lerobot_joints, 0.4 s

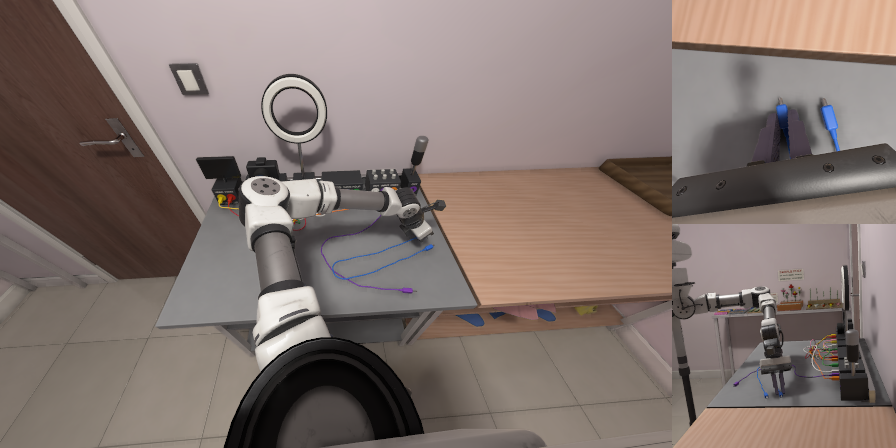R joints -22 93 106 103 98 42 -13, 711 -345 816, 16 -50 -85, -95 -30 0, 12. Torso joints 621. Base. Camera 249 -7 1411, 67 -6 -74, -9 -100 0
{"j1.pos": -21.9, "j2.pos": 92.9, "j3.pos": 106.5, "j4.pos": 103.4, "j5.pos": 98.3, "j6.pos": 41.9, "j7.pos": -13.0, "grip.pos": 11, "t1.pos": 621.2, "forward.pos": 0.0, "left.pos": 0.0, "turn_left.pos": 0.0}

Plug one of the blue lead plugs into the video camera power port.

{"j1.pos": -26.6, "j2.pos": 98.6, "j3.pos": 101.8, "j4.pos": 108.4, "j5.pos": 95.7, "j6.pos": 45.3, "j7.pos": -18.8, "grip.pos": 0, "t1.pos": 621.2, "forward.pos": 0.0, "left.pos": 0.0, "turn_left.pos": 0.0}
